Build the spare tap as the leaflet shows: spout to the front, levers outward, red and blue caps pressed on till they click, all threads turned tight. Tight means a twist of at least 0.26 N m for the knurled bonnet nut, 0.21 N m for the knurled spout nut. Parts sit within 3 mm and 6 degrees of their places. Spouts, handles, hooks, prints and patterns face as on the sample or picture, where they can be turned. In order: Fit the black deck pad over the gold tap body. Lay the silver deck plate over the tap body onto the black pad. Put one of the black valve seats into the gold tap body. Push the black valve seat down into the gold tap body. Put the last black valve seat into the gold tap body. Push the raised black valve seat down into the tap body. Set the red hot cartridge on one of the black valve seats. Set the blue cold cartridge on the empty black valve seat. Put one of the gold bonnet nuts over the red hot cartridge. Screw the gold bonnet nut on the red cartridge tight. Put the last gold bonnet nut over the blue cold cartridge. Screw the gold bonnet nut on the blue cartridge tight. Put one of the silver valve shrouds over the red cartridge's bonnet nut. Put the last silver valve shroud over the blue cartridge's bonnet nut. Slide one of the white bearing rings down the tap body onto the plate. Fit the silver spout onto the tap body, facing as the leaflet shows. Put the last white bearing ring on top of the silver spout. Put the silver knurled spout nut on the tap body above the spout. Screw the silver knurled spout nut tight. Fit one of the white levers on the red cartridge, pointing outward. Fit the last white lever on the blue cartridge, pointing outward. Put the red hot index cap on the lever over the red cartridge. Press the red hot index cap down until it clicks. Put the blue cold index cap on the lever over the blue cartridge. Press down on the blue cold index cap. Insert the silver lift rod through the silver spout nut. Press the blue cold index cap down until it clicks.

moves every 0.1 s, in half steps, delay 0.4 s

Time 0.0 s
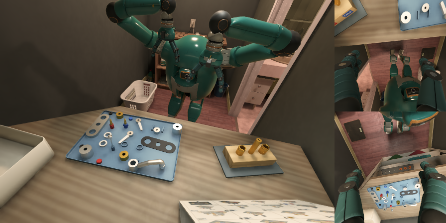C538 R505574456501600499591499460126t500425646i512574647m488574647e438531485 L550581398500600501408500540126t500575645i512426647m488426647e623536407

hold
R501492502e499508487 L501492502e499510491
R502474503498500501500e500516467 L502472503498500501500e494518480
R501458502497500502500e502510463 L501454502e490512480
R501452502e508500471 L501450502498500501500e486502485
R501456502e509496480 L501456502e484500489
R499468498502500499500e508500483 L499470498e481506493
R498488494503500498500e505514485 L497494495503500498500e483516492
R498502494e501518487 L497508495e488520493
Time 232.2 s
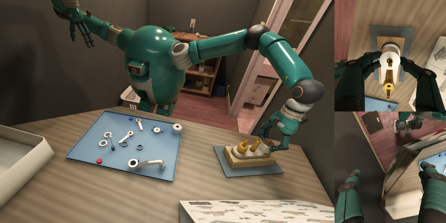C538 R395563460500600499583499444126t500425646i512574647m488574647e354535514 L609613344500600502511502401036t500527645i512474647m488475646e596534415

L500502500
Lt500491497i500506498m500505499
Lt500497499i500502500m500502500
Lt500501500i500499500m500499500
Lt500502500i500498500m500498500
Lt500503500i500497500m500497500
L500500500t500503500i500496500m500496500
Lt500503500i500497500m500497500
Lm500497500
Lt500501500
hold
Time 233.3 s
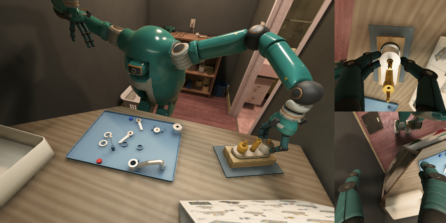C538 R395563460501600499583499444126t500425646i512574647m488574647e354535514 L609614344500600502511502401041t500530645i512472646m488473646e596535414

hold
L500480500
L500456500t500502500i500497500m500497500
L497434502e504496514
L484426505t500502500
L452444514
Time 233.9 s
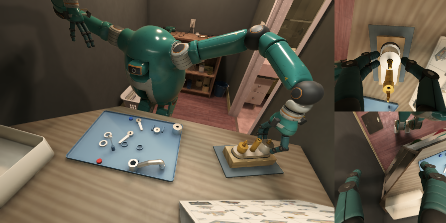C538 R395563459500600499583499444126t500425646i512574647m488574647e354535514 L609614344500600502511502401046t500533645i512469646m488469646e596535414

L421472525
L402492529
L399500531e503492524
L399504531
L399504531499500503500
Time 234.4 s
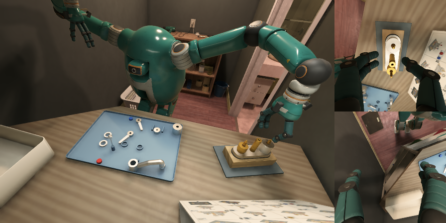C538 R395563460500600499583499444126t500425646i512574647m488574647e354535514 L602598346501600501511501401051t500535645i512467646m488466646e597532419

L399504531
L399504531e500500496
L399504531e499504487
L400504529e497506476
L398504530499500503500e494508468
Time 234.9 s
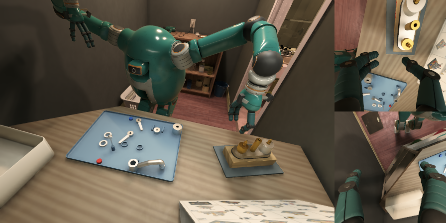C538 R395563459500600499583499444126t500425646i512574647m488574647e354535514 L574598355501600501511501401051t500535645i512466646m488466646e597529425

L399504531e493510459
L399504531e488514448
L399506531e482520435
L409524528e479528430
L424540522498500501500
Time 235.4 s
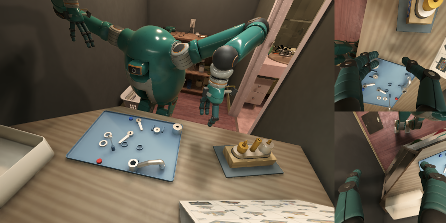C538 R395563459500600499583499444126t500425646i512574647m488574647e354535514 L547599364500600500511500401051t500535645i512466646m488466646e596529420

L454558513
L484566505
L498558501
L502540499
L502520499
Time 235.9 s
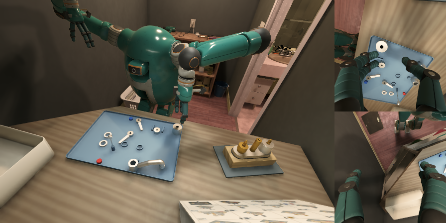C538 R395563459500600499583499444126t500425646i512574647m488574647e354535514 L523606371500600500510500401051t500535645i512466646m488466646e591535403

L500506500
hold
hold
B499500500
B492497500
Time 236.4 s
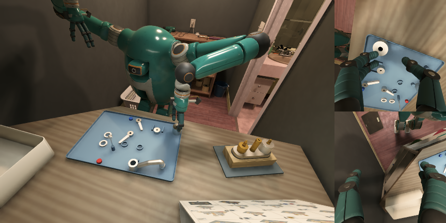C538 R395563460500600499583499444126t500425646i512574647m488574647e354535514 L522617371500600500511500401051t500535645i512466646m488466646e589538399

B483493500
B478490500
R501498509499500498500 B483492500
hold
hold
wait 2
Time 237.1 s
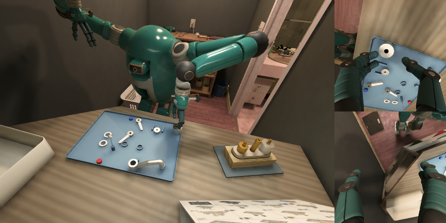C538 R397563466500600499583499444126t500425646i512574647m488574647e355535520 L523617378500600500511500401051t500535645i512466646m488466646e590538405

hold
hold
hold
hold
hold
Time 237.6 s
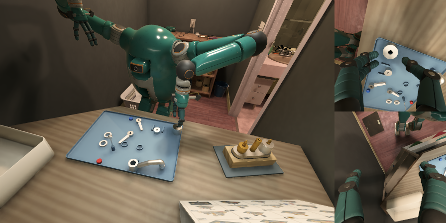C538 R397563467501600499583498444126t500425646i512574647m488574647e355536522 L524617379500600500511500401051t500535645i512466646m488466646e591538407

hold
L500510500
L500518500
L501514502
hold
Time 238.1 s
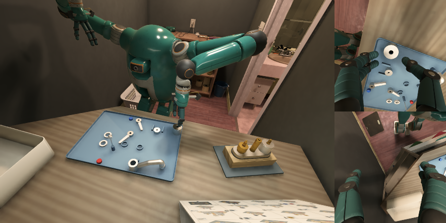C538 R397563468501600499583498444126t500425646i512574647m488574647e355535522 L524617379500600500511500401051t500535645i512466646m488466646e591538407

hold
hold
hold
hold
L499500498
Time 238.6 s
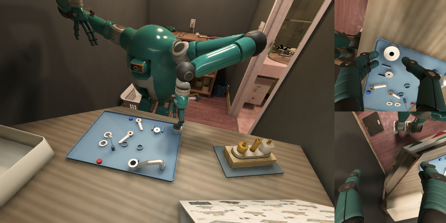C538 R397563468501600499583498444126t500425646i512574647m488574647e355535522 L524619380500600500511500401051t500535645i512466646m488466646e591538406

hold
L499500498
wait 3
L501516497
L500530496
L500538496
L501540497
L502534499
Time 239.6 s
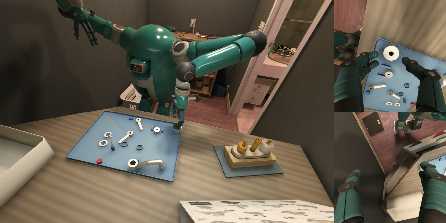C538 R397563468501600499583498444126t500425646i512574647m488574647e355535522 L524619379500600500511500401051t500535645i512466646m488466646e590539406

L500522500
L498512501
hold
hold
Lt500496500i500504500m500504500
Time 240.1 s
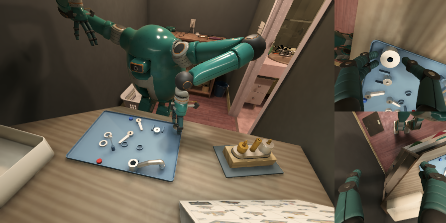C538 R397563468501600499583498444126t500425646i512574647m488574647e355535522 L524629379500600500511500401051t500535645i512466646m488466646e589542402

Lt500495500i500505500m500505500
hold
Lt500495500i500505500m500505500
Lt500495500i500505500m500505500
Lt500495500i500505500
Lt500499500i500501500m500501500
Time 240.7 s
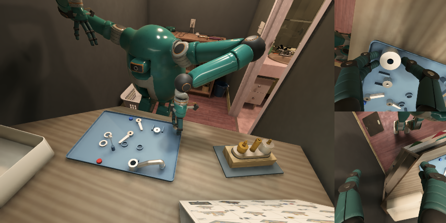C538 R397563468501600499583498444126t500425646i512574647m488574647e355535522 L524630379500600500511500401046t500532645i512469646m488469646e589542402

Lt500495498i500503499m500503499
Lt500491497i500507498m500506498
Lt500488497i500509498m500508498
L500498500
L500494500t500491498i500508498m500507499
L500490500t500493498i500507498m500505499
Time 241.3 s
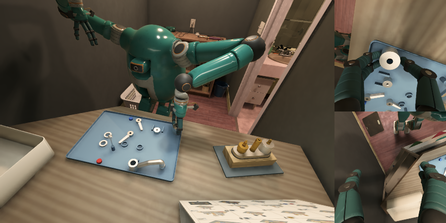C538 R397563468501600499583498444126t500425646i512574647m488574647e355535522 L524630379500600500511500401039t500529646i512472647m488473647e589542402

L500482500
L500474500
L500474500i500506499
L500480500
L500490500
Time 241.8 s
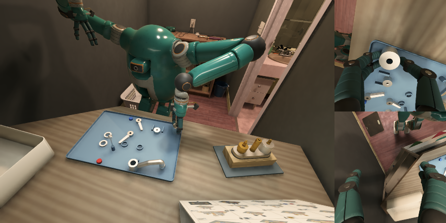C538 R397563468501600499583498444126t500425646i512574647m488574647e355535522 L524629379500600500511500401037t500527645i512473647m488473646e589542402

L500496500t500492498i500508498m500506499
Lt500490497m500507498
Lt500489497i500509498m500508498
hold
hold
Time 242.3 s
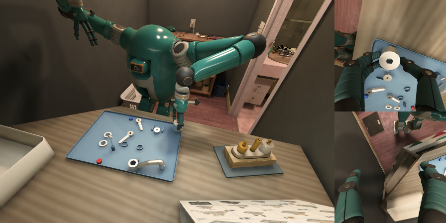C538 R397563468501600499583498444126t500425646i512574647m488574647e355535522 L524624379500600500511500401037t500527645i512473647m488473646e590540404

L508482495
L520464487
L542456473
L563456462
L577456453
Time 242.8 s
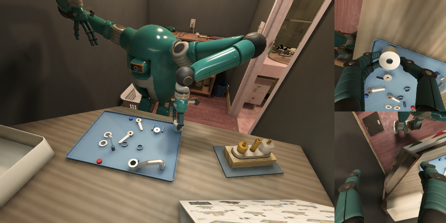C538 R397563468501600499583498444126t500425646i512574647m488574647e355535522 L524623379500600500511500401037t500527645i512473646m488474646e590540404

L584456449e514482544
L587454447
L587454447
L585454448
L585456448501500497500
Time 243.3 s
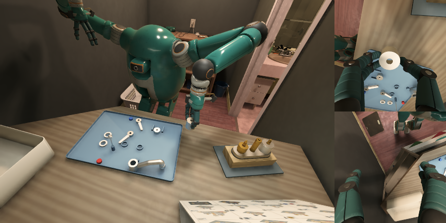C538 R397562468501600499583498444126t500425646i512574647m488574647e355535522 L539611369500600500511500401037t500527645i512473646m488474646e593532415

L585456448
L583456447
L583456447e500514481
L580462451e499518477
L562494463
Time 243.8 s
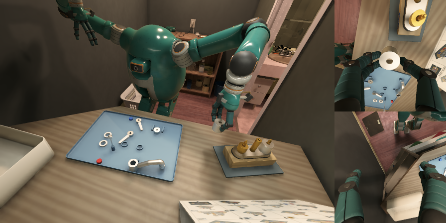C538 R397562468501600499583498444126t500425646i512574647m488574647e355536522 L562599354500600500511500401037t500527645i512473646m488474646e595530421

L540526474
L520536487
L505528497
L500516500t500492498i500508498m500507498
Lt500493499i500507499m500505499
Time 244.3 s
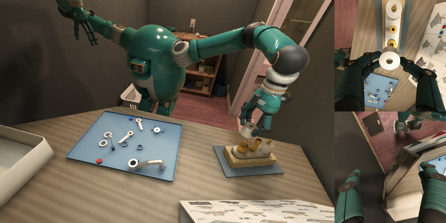C538 R397563468501600499583498444126t500425646i512574647m488574647e355535522 L582592342499600500511501401037t500527645i512473646m488474646e594533416

hold
hold
Li500506498
hold
hold
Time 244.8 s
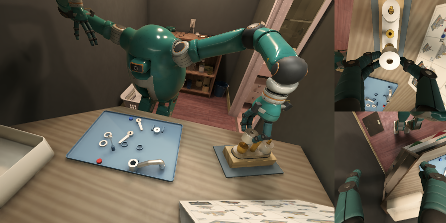C538 R397562468501600499583498444126t500425646i512574647m488574647e355535522 L584597341500600500511500401037t500528645i512473647m488474646e594534415

L499508503
L500518504
L501524502
L500526500
L500528500
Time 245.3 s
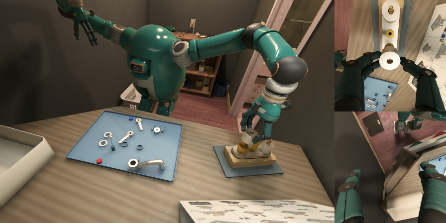C538 R397563468501600499583498444126t500425646i512574647m488574647e355535522 L584598341500600500511500401037t500528646i512473646m488474646e594534415

L500528500
L500526500
L500526500
L500528500
L500526500
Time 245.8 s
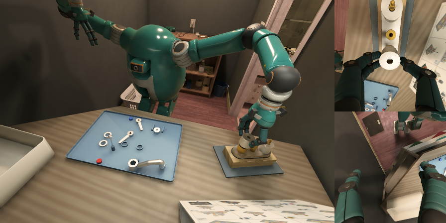C538 R397563468501600499583498444126t500425646i512574647m488574647e355535522 L584605341500600500511500401037t500528646i512473646m488474646e594534415

L500522500
L500518500
L500514500
L500510500
hold
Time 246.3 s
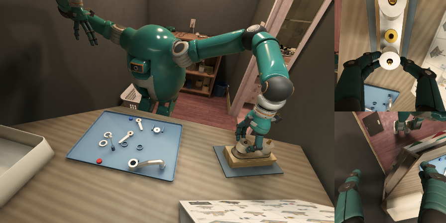C538 R397563468501600499583498444126t500425646i512574647m488574647e355535522 L584612341500600500511500401037t500528646i512473646m488474646e594535414

hold
Lt500496499i500503500m500503500
Lt500499500i500500501m500501500
Lt500502500i500498500m500498500
Lt500503500i500497500m500497500
Lt500504500i500497500m500496500
Li500498500
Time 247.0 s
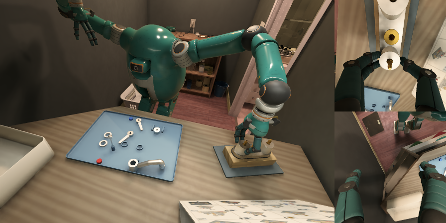C538 R397563468501600499583498444126t500425646i512574647m488574647e355535522 L584614341500600500511500401038t500528646i512473646m488473646e594535413

hold
hold
hold
hold
Lt500502501i500498501m500497501
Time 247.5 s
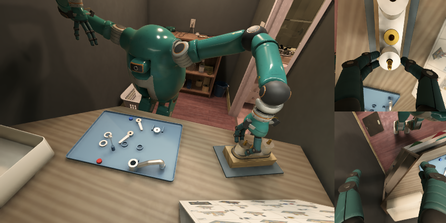C538 R397563468501600499583498444126t500425646i512574647m488574647e355535522 L584615341500600500511500401046t500532646i512469647m488469646e594535413

Lt500513503i500487503m500487503
Lt500526503i500473503m500477503
Lt500536499i500464499m500465500
Lm500469497
Lt500516497i500482496
Lt500510498
hold
Lt500502499i500498500
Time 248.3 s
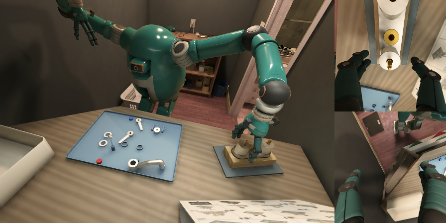C538 R397563468501600499583498444126t500425646i512574647m488574647e355535522 L584615341500600500511500401106t500563648i512439649m488440650e594535413

L500488500t500490500i500509500m500508500
L500466500t500487500i500513500m500512500
L497442502500502500500t500489500m500511500
L492422503500506500500t500492499i500511499m500511499
L467430504500512500500t500493500i500512500m500511500
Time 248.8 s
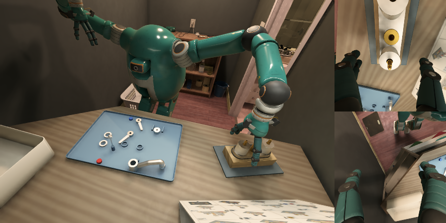C538 R397563468501600499583498444126t500425646i512574647m488574647e355535522 L584614341500600500511500401126t500575646i512426646m488427647e594535413

L428462506500522500500t500494500i500512500m500511500e500506496
L398490508500528500500t500494499i500513498m500512499e498514482
L389502509500530500500t500493500i500512494m500512496
L388506510500530500500t500492500i500513488m500512491
L386512511503530501500t500491500i500513486m500513485
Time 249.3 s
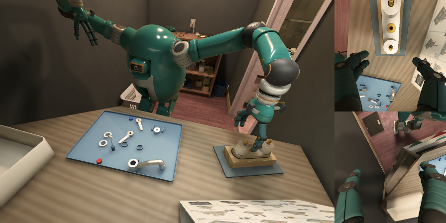C538 R397562468501600499583498444126t500425646i512574647m488574647e355535522 L578598342500600500504500400095t500558646i512447646m488446647e594533416

L388510510501530502500t500491496i500509490m500511488
L389508509500530500500t500491492i500503495m500503493
L391508511500530500500t500491489i500501499m500502498
L388510510501530502500t500488488
L388510510501530502500t500492498i500503499m500504499
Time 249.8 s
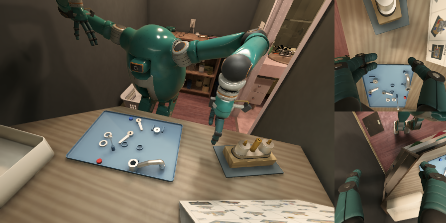C538 R397563468501600499583498444126t500425646i512574647m488574647e355535522 L548599345500600500475500403063t500547646i512468633m488467635e591537408

L388508510500530500500t500503503i500501500m500501500
L389508512500530500500t500501499e435532439
L391508511501530502500t500498494
L391508511500530500500
L389508512500528500500t500498499i500502499m500502499
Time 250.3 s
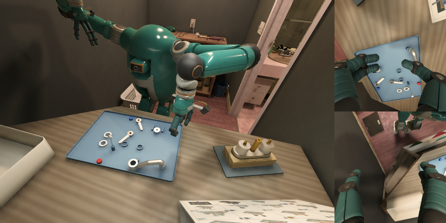C538 R397562468501600499583498444126t500425646i512574647m488574647e355535522 L518602348500600500449500414044t500532634i512471630m488471631e581547392

L388510510498530501500t500499499i500499500m500500499
L389510509498530501500i500499500m500499500
L391510511500530500500m500499500
L389508512501530502500
L389508512501530502500
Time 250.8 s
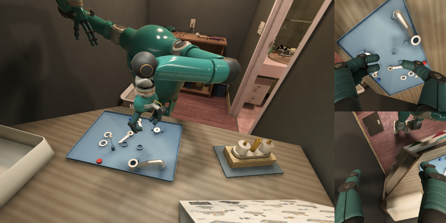C538 R397562468501600499583498444126t500425646i512574647m488574647e355536522 L487604351501600500427501432043t500531630i512472630m488471630e560556376

L391510511500530500500
L401524509498528501500
L420550509498528501500
L449570506498522501500
L479580501
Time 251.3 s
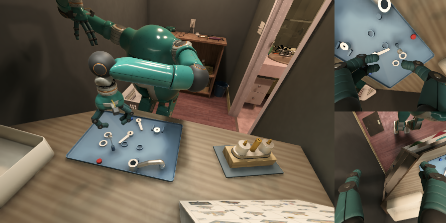C538 R397562468501600499583499444126t500425646i512574647m488574647e355536522 L457606354500600501410501456043t500531629i512471630m488471630e532561370

L496572498
L502554499
L500534500
hold
L500502500
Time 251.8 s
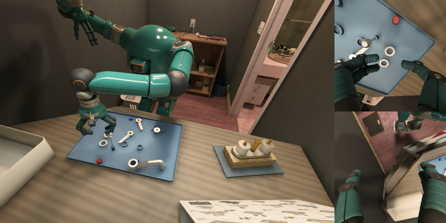C538 R397563468501600499583498444126t500425646i512574647m488574647e355536522 L442622356500600500404500472043t500531629i512471630m488471630e515569371

hold
hold
L500500500
hold
hold
L501514502
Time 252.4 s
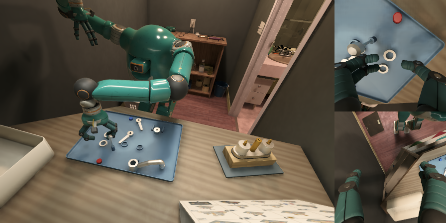C538 R397562468501600499583498444126t500425646i512574647m488574647e355536522 L442628356500600500404500472043t500531629i512471630m488471630e516573371

L500530504
L502540506
L500542504
L499534503
L500524500
L502512499
hold
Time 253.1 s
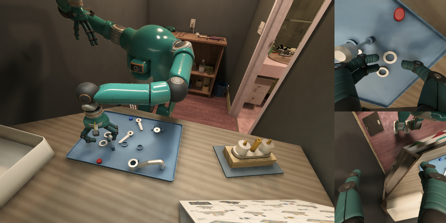C538 R397563468501600499583498444126t500425646i512574647m488574647e355536522 L442634356500600500404500472043t500531629i512471630m488471630e516575371

L500502500t500495500i500504500m500504500
Lt500494500i500505500
Lm500504501
Lt500497500i500505501m500504501
Lt500498500i500504501m500504501
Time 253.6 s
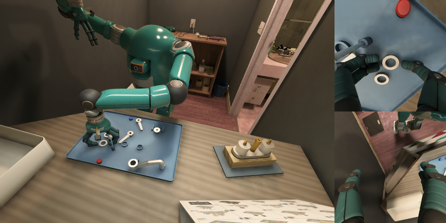C538 R397562468501600499583498444126t500425646i512574647m488574647e355536522 L442639357500600500404500472043t500531629i512471630m488471630e516578371

Lt500498500i500505500m500505500
Lt500498500i500505500m500505500
Lt500497500i500505500m500505500
Lt500502500i500499500m500505500
Lm500505500
